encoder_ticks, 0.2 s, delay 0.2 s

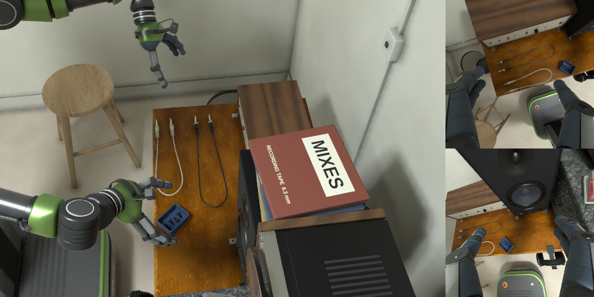R joints 21 -11 94 64 -72 44, 516 -236 349, 67 10 -74, -5 -98 -18, 115, tips 0 -67 146, 12 65 147, -12 65 147. L joints 16 8 82 45 -98 46, 554 237 345, 38 -15 -91, -38 -93 0, 116, tips 0 67 146, 12 -66 147, -12 -66 147. Torso joints 816. Camera 574 -789 1291, 7 60 -79, 99 -12 0
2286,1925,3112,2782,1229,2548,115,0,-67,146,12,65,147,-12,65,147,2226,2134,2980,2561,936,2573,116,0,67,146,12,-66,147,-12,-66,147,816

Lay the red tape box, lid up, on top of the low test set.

2294,1966,3175,2677,1115,2516,81,0,-49,145,12,47,147,-12,47,147,2127,2145,3024,2503,968,2589,83,0,50,146,12,-49,147,-12,-49,147,816
